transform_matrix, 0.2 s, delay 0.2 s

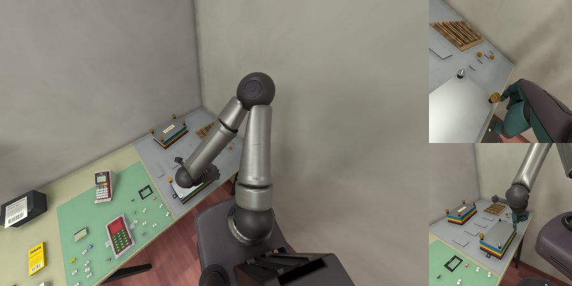R 308 73 960, 0 0 -100, 46 -89 0, 25, tips 15 20 125, 14 79 126, 7 43 74, -10 40 66, -22 39 59. Base. Camera 13 132 1639, 58 -17 -80, -28 -96 0
matrix: 0.888 0.460 0.004 0.308 0.460 -0.888 -0.002 0.073 0.002 0.003 -1.000 0.960; gripper: 0.025; thumb: 0.015 0.020 0.125; index: 0.014 0.079 0.126; middle: 0.007 0.043 0.074; ring: -0.010 0.040 0.066; little: -0.022 0.039 0.059
base: 0.000 0.000 0.000

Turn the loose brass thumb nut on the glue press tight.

matrix: 0.887 0.461 -0.004 0.335 0.461 -0.887 0.002 0.092 -0.003 -0.004 -1.000 0.959; gripper: 0.022; index: 0.015 0.070 0.126; middle: 0.007 0.044 0.073; little: -0.021 0.039 0.059
